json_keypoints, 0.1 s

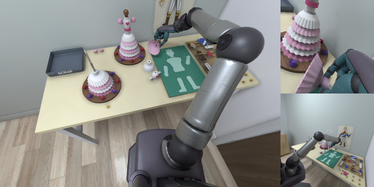R 656 66 84, -14 29 -95, 63 76 15, 9, tips 15 29 124, 15 62 125, 7 45 64, -10 41 57, -21 40 52. Base. Camera 10 155 546, 52 2 -86, 3 -100 0
{"arm": {"points": [671.9, 30.3, 197.9, 646.4, 54.5, 82.2, 664.9, 76.7, 86.5], "thumb": [15.2, 29.3, 124.1], "index": [15.4, 62.4, 124.9], "middle": [6.6, 44.6, 63.7], "ring": [-9.6, 41.1, 57.1], "little": [-21.4, 40.3, 51.7]}, "base": [0.0, 0.0, 0.000]}

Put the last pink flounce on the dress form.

{"arm": {"points": [659.2, 26.5, 214.9, 652.0, 42.2, 95.7, 666.3, 56.0, 98.4], "thumb": [15.3, 38.0, 121.9], "index": [16.5, 54.8, 122.8], "middle": [6.6, 45.3, 63.0], "ring": [-9.6, 41.3, 56.8], "little": [-21.3, 41.0, 51.0]}, "base": [0.0, 0.1, 0.000]}
